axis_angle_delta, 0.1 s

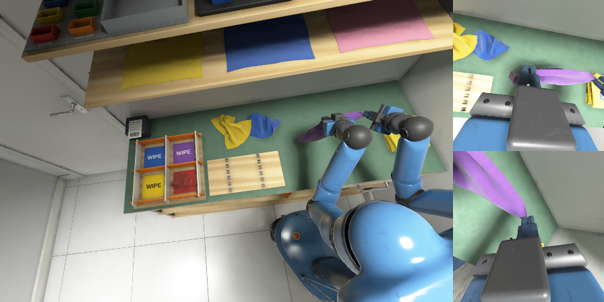R 509 -89 273, 69 0 -72, 67 -39 63, 2. L 508 83 277, 69 0 -72, -2 -100 -1, 3. Base. Camera 112 444 1044, 39 6 -92, -11 -99 -11

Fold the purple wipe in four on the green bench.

right position: 0.0 0.0 0.2; rotation: 0.58 -0.16 -0.79 0.9; gripper: 0.2
left position: 0.2 0.1 0.2; rotation: -0.49 -0.05 0.87 1.2; gripper: 0.1
base: 0.0 0.0 0.0
